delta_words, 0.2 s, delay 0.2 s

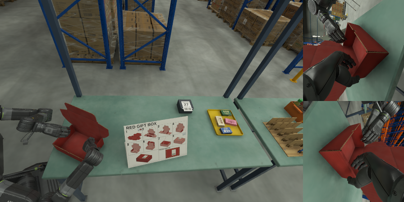R -282 931 467, 22 80 56, -92 -1 38, 34, tips 15 22 124, 21 71 125, 4 71 125, -13 72 121, -28 74 109. L -513 931 559, 24 80 55, -93 3 37, 34, tips 15 -22 124, 21 -71 125, 4 -71 125, -13 -72 122, -27 -74 109. Base. Camera 1014, 7 71 70, 100 -9 0

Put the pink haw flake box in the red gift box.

R up 14 away 1 tipnear 1 open 1t500500500i500499500m500500499r500499500l500500500 L right 1 up 16 away 2 tipaway 1 tipleft 1 close 1t500500500i500500500m500501500r500500500l500500500 B500500500
